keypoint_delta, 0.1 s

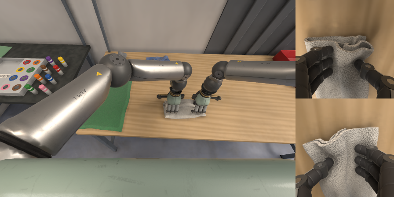R 304 672 366, 0 100 0, -4 0 -100, 38, tips 0 -30 144, 23 26 146, 0 26 146, -23 26 146. L 147 671 369, 1 100 0, 5 0 100, 38, tips 0 26 144, 23 -29 146, 0 -29 146, -23 -29 146. Base. Head 0 57. Camera 1498, 0 84 54, 100 0 0

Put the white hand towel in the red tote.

R500502501500500496500500505t500499500i500499501m500499501r500499501 L500502501500500505500500496t500501501i500500500m500500500r500500500 B500500500
